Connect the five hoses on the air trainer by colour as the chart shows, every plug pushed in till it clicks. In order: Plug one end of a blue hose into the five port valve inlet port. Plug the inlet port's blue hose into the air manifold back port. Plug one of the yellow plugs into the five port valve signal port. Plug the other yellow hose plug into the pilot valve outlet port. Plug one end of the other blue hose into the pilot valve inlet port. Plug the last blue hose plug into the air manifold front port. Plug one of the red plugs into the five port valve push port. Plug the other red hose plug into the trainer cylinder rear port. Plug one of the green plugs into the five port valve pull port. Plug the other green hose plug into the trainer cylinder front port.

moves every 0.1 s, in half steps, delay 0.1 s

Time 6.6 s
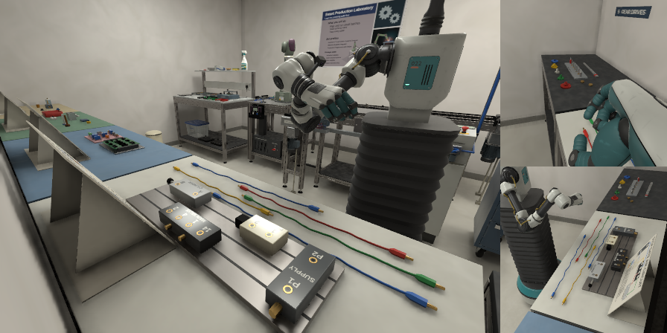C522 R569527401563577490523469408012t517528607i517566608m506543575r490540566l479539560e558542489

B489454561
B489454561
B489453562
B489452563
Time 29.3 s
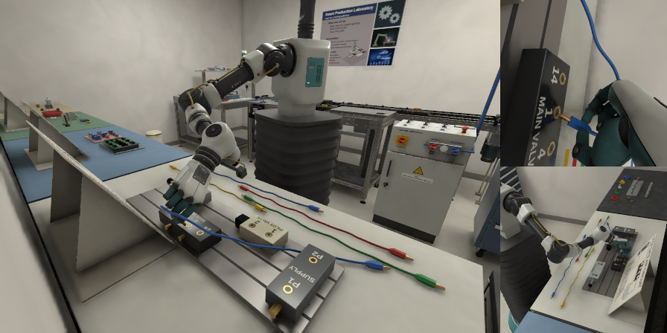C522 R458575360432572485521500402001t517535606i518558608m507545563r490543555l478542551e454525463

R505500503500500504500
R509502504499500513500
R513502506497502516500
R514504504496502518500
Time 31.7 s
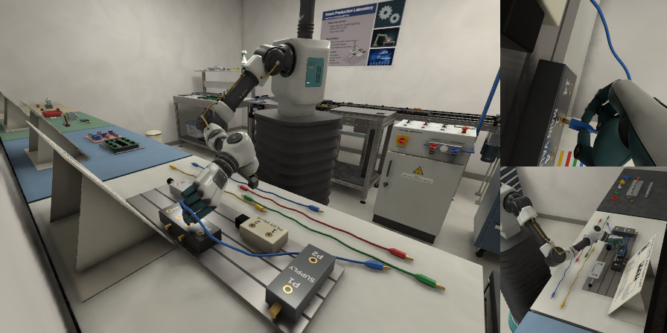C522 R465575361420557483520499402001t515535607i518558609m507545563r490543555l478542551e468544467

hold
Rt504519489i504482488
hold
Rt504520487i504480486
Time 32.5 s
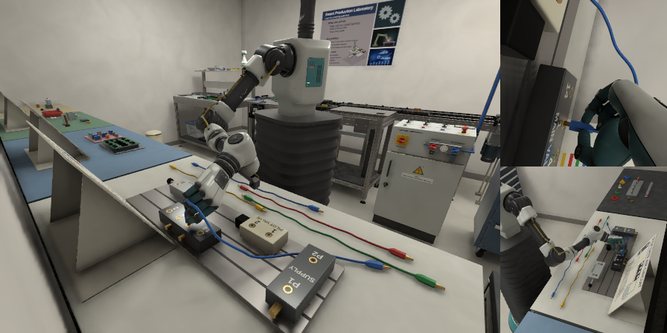C522 R465576361422559481520496402001t515535607i518558609m507545563r490543555l478542551e467543467

R502508501496500498500t507527479
hold
hold
R500508500496500498500
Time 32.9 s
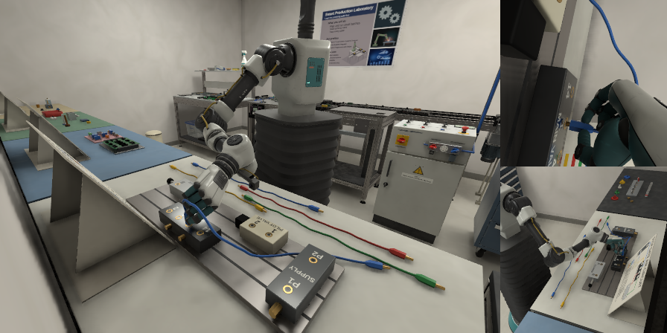C522 R465576361422559480521494402001t514536607i518558609m507545563r490543555l478542551e467543468

R499514502491500496500
R499520502488500497500
R497526501490500498500
R497530501493502497500
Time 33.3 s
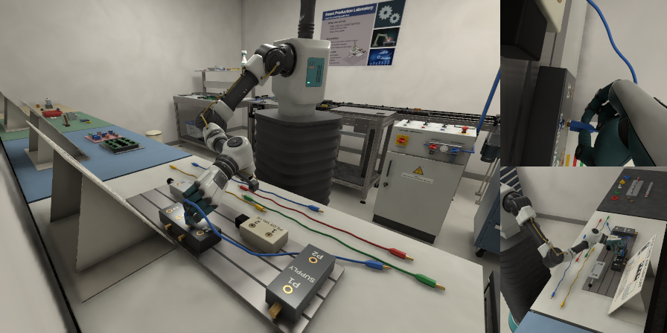C522 R465577362423558475521486403001t513536607i518559609m507545563r490543555l478542551e466544470

R497530501493502497500
R496528500
hold
R497516501501500498500
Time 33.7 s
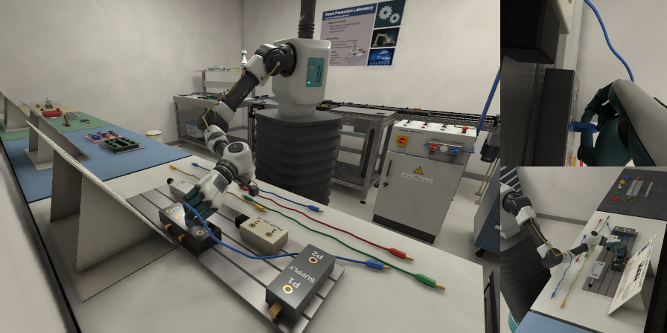C522 R465579361423558473520482404000t511537606i519558609m507545563r490543555l478542551e467545471

hold
hold
R499508502
R499500502
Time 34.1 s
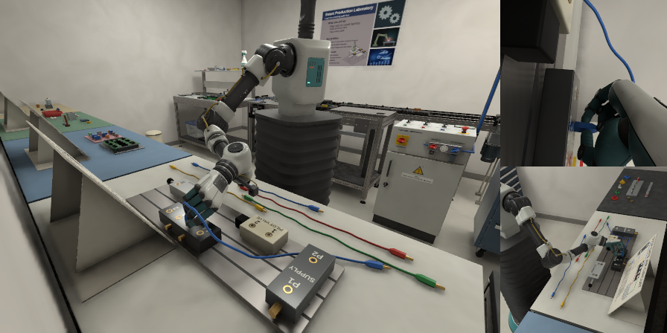C522 R465579361424559473521482404000t512537606i519559609m507545563r490543555l478542551e467545471

R499496502
R501492503
hold
hold
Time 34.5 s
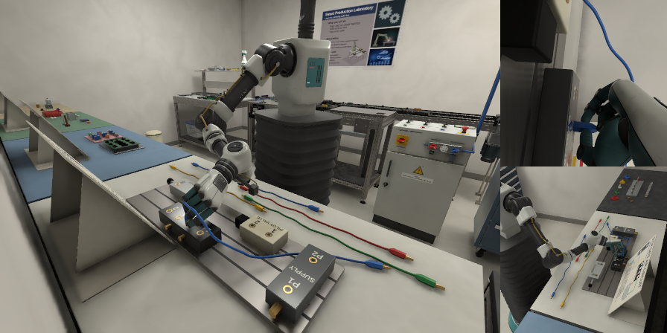C522 R465579361424559473520483404000t512536606i519558609m507545563r490543555l478542551e466544471

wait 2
Rt508524483i505476481m500500501r500500501
Rt506513493i502487491m500499505r500499502l500500502
Rt505497498i500502497m500498508r500498506l501497505
Rt504491501i499508499m500500506r500498509l501497507
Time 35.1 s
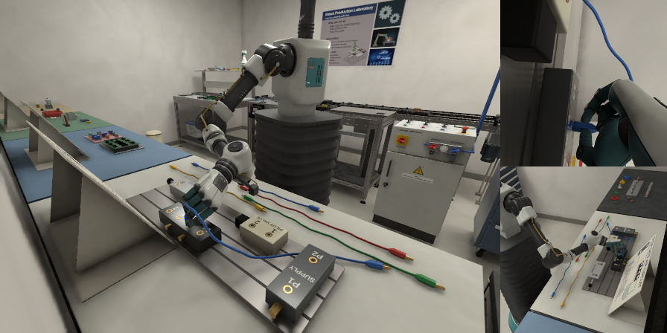C522 R465578361423559473520483404000t514536607i521559609m507544566r490542557l478542552e466544471

Rt504490502i497508499m500500506r500499508
Rt501493501i497507500r500500506l500500504
Rt500498499i498502500r500500504
Ri499499500l500500501
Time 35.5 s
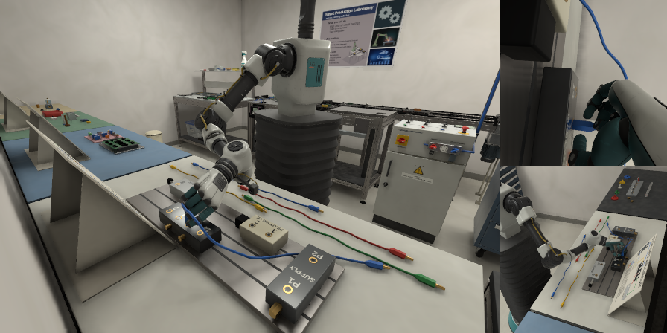C522 R465578362424559473520483404014t518527607i517568607m507543573r490540567l479539559e466544471

hold
R502496501t500501500i500499500
R514484504
R531462510r499500499
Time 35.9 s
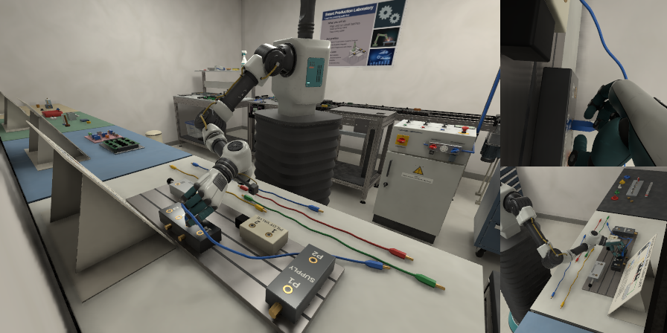C522 R465578362424559473520483404012t517527606i517566608m507543574r490540568l479539560e465543471

R554452507497502492500
R573456499493502477500
R585466487491504467500r500500499
R588470481489502462500r501500499
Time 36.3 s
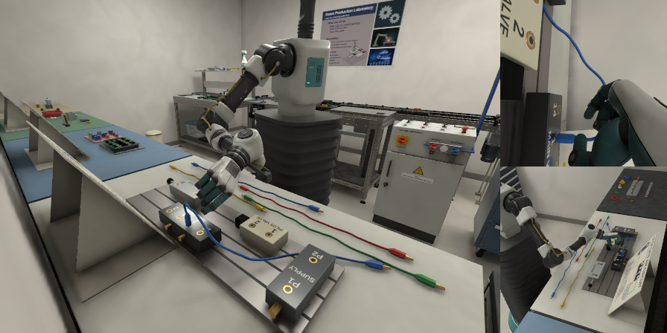C522 R478570362431567472516476404012t518528606i517566608m507543574r489540567l478539560e470547469

R586474480489502462500
R582476480489502462500
R579480481492504461500
R577486481494504460500
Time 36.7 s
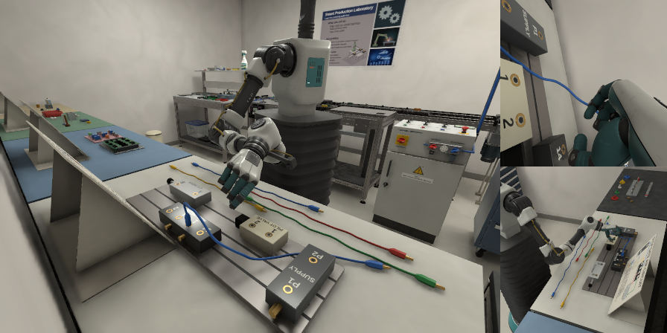C522 R495566357451581468507466406012t517528606i517566608m507543574r490540567l479539560e482554465

R576492482494504460500
R575500482496506461500
R576504484501506461500
R577508485502506461500
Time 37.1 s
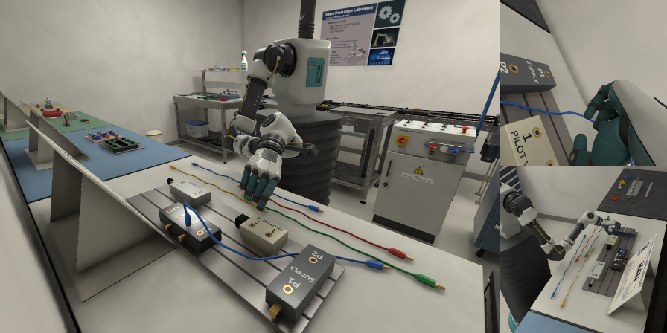C522 R511567353473591467493464407012t517528606i517566608m507543574r490540567l479539560e495559461

R581510487503506460500
R583514488505508460500
R585514488505508460500
R588516490507506461500
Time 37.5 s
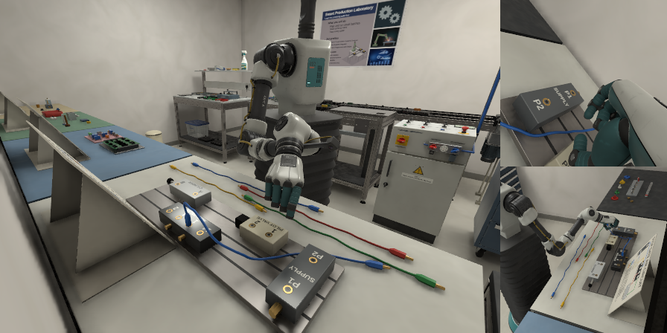C522 R528570351497596471479471407012t517528606i517566608m507543574r490540567l479539560e509561458

R593514490509506462500
R595514489511504461500
R595516489511504461500
R591522489512504464500
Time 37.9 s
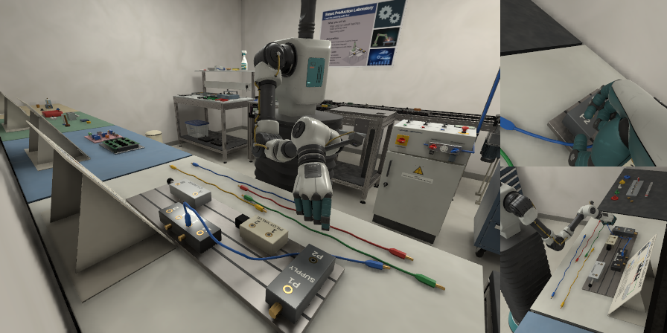C522 R548574348522595477470484406012t517528606i517566608m507543574r490540567l479539560e522560455

R572528487512506468500
R544536485512506475500
R518530489508504484500
R504516495
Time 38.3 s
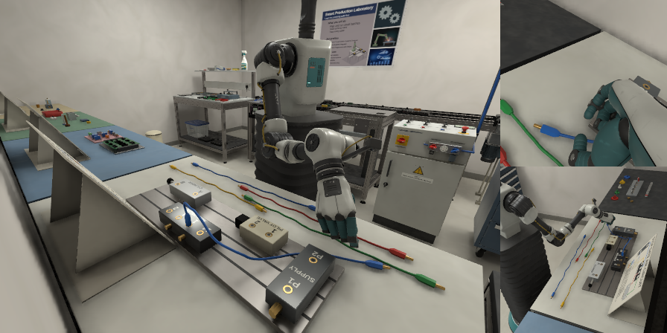C522 R559581345538591483465498406012t517528606i517566608m507543574r490540567l479539560e528559452

hold
R501496503500500500500
hold
R505498503
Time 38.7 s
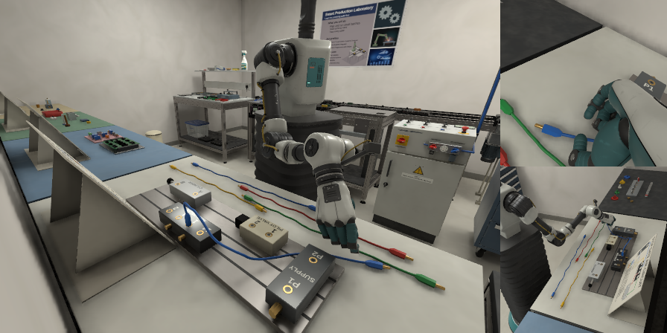C522 R559581345539591484465498406012t517528606i517566608m507543574r490540567l479539560e528559452

R519508498503498499500
R535520492503496497500
R543532489503496497500
R542540491505496498500
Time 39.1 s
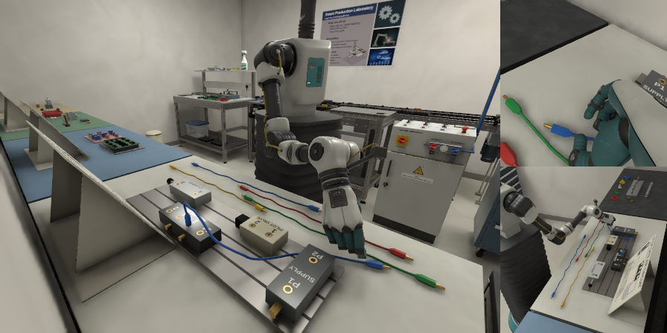C522 R564585343540591486467501406012t517528606i517566608m507543574r490540567l479539560e532557450

R529538494
R517534497
R505526503
R503516503
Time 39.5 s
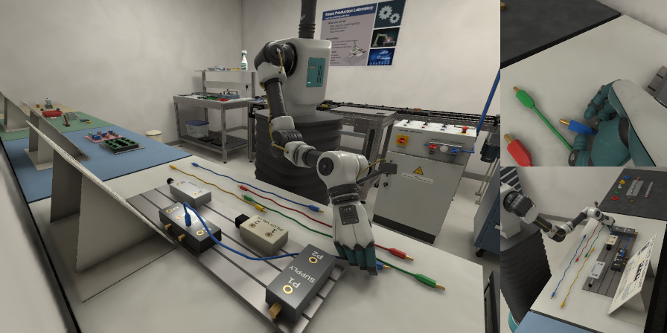C522 R569593342541591488468502405012t517528606i517566608m507543574r490540567l479539560e536556449

hold
R501500503
hold
hold
